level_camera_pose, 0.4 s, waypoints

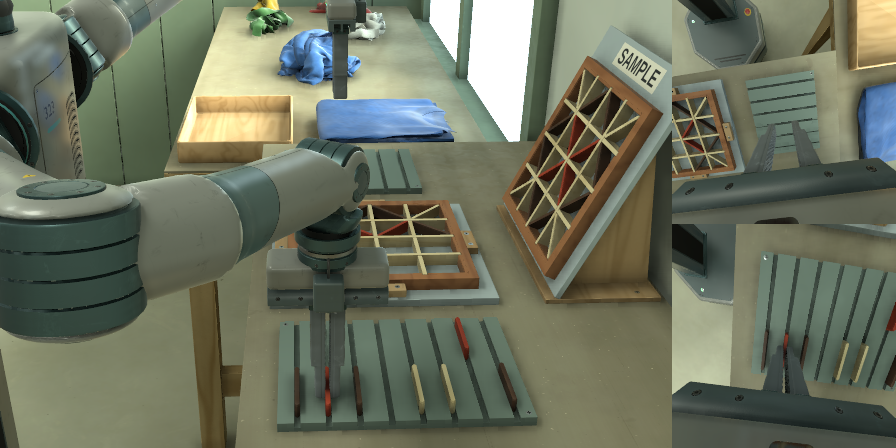R -7 588 803, 0 100 0, 100 0 4, 5. L 9 446 1500, 0 100 0, -4 0 100, 30. Camera 602, 0 43 90, 100 0 0
R498647451500600500600500504005 L502611625500600500496500600030

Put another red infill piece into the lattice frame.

R499639454500600500600500502000
